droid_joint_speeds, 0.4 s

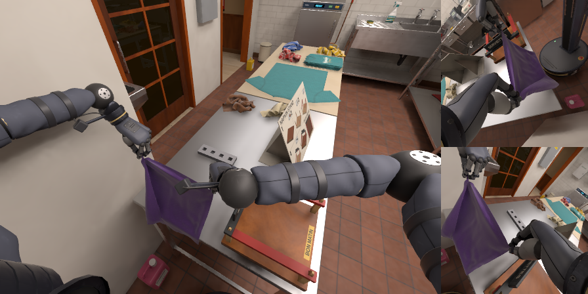R joints 82 11 -97 119 37 -80 97, 409 111 224, 1 16 -99, 94 33 7, 0, tips 13 43 125, 20 51 126, 6 45 63, -10 43 56, -22 42 51. L joints 96 70 -106 85 120 -76 -84, 481 406 223, 0 18 -98, 4 98 17, 0, tips 14 -43 124, 23 -48 125, 6 -52 126, -10 -43 56, -22 -42 51. Torso joints 801. Base. Head 14 45. Camera 130 20 695, 69 17 -71, 24 -97 0

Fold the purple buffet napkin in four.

[-0.08, 0.06, -0.10, -0.26, -0.13, 0.20, -0.09, 1.00, 0.000, 0.000, 0.000, 0.000, 0.000, 0.000, 0.000, 0.000, 0.000, 0.000, 0.000, 0.000, 0.000, 0.000, 0.000, -0.19, -0.25, 0.02, -0.32, 0.08, 0.27, 0.16, 1.00, 0.000, 0.000, 0.000, 0.000, 0.000, 0.000, 0.000, 0.000, 0.000, 0.000, 0.000, 0.000, 0.000, 0.000, 0.000, -0.004, 0.000, 0.000, 0.000, 0.00, 0.00]
